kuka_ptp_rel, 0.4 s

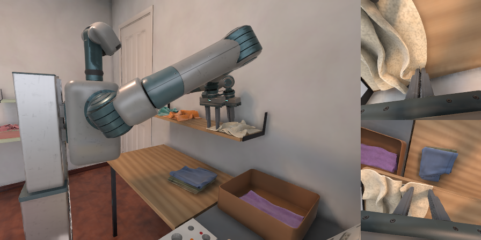R joints 124 23 -116 102 108 -67 54, 626 -71 362, 22 6 -97, -30 95 0, 42. L joints 100 -3 -85 44 82 -90 48, 812 -33 358, 26 0 -97, -2 100 0, 4. Torso joints 682. Base. Camera -26 -769 564, 52 83 -19, 85 -52 4

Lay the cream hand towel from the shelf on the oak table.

R: PTP_REL {A1 -0.52, A2 -0.02, A3 -0.24, A4 0.29, A5 -0.67, A6 0.48, A7 0.42}
L: PTP_REL {A1 -0.01, A2 -0.04, A3 0.00, A4 -0.11, A5 0.00, A6 0.01, A7 -0.07}
L: GRIP(3.8)
